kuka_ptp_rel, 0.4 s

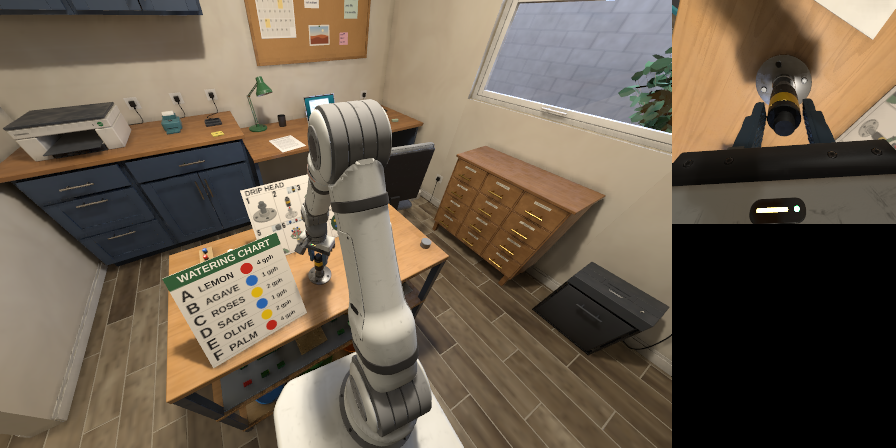R joints 1 26 122 0 31 -135, 497 -6 96, 1 0 -100, 72 69 0, 41. Torso joints 506. Base. Camera 1 120 743, 68 -27 -68, -36 -93 0

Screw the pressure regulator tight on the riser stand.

PTP_REL {A1 -0.05, A2 0.02, A3 0.01, A4 -0.20, A5 -0.02, A6 16.90}
GRIP(28.5)
